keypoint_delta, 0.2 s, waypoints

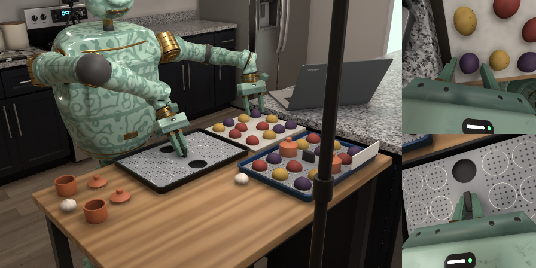R -79 563 1191, 37 83 -42, -75 0 -66, 14. L 204 563 1561, 13 95 -27, -91 1 -40, 55. Base. Camera 596, -1 39 92, 100 3 0

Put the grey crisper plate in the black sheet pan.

R501500499511501512487501491 L499500501514500503490500492 B500500500
